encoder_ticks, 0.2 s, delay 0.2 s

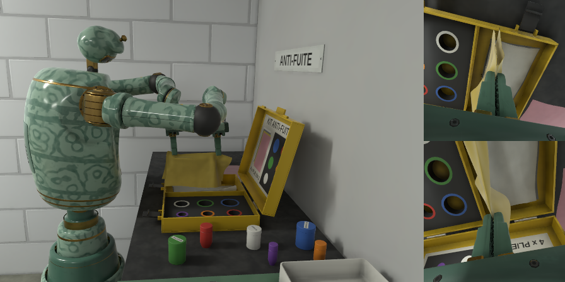R joints 92 40 -80 105 123 -121 124, 494 -187 1010, 9 -4 -99, 33 94 -1, 2. L joints 108 -9 -95 97 124 -98 116, 337 -128 1012, 8 -4 -100, 34 94 -1, 2. Torso joints 322. Base. Camera -68 -1255 1328, 44 87 -22, 90 -44 2
3091,2507,1143,3242,3444,676,3458,2,3274,1944,970,3155,3457,932,3373,2,322,0,0,2048

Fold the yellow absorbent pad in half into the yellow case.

3091,2506,1143,3246,3435,677,3461,1,3275,1945,969,3161,3447,935,3378,0,322,0,0,2048
